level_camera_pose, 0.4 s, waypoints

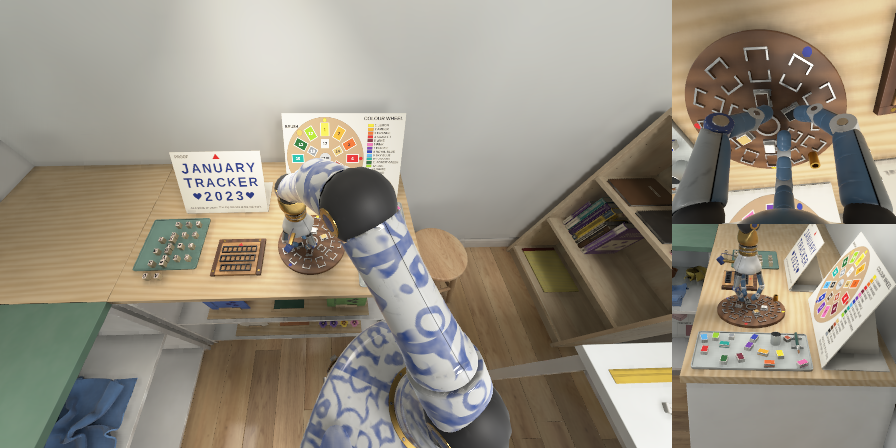R -109 700 413, 0 100 0, -76 0 65, 29, tips 0 -23 146, 19 11 146, -20 11 146. Base. Camera 745, 0 82 57, 100 0 0
R473675353500600500424500565029t500500500i500500500m500500500 B500500500

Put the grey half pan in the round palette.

R509674347501600499444501583029i501501500
